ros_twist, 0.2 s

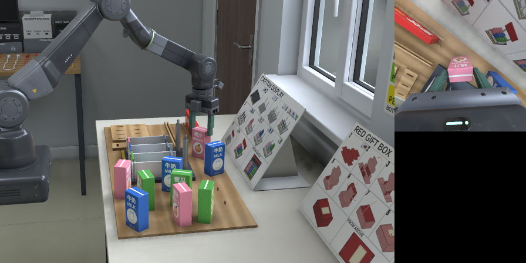R 680 130 910, 0 0 -100, 66 -75 0, 63. Base. Camera 285 -1617 1575, 20 92 -35, 98 -20 2

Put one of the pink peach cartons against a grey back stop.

twist: {linear: {x: 0.000, y: 0.000, z: 0.000}, angular: {x: 0.00, y: 0.00, z: 0.00}}
gripper: {position: 0.045}
cmd_vel: {linear: {x: 0.000, y: 0.000}, angular: {z: 0.00}}
